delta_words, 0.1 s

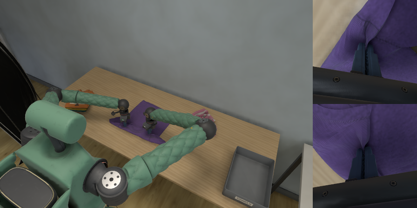R -42 1314 1029, -6 100 -6, 72 8 69, 2. L -240 1315 1104, -1 100 -10, 6 10 99, 3. Base. Camera 1332, 1 70 72, 100 -1 0

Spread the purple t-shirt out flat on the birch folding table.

R up 2 tipaway 0 close 1 L up 2 close 1 B500500500
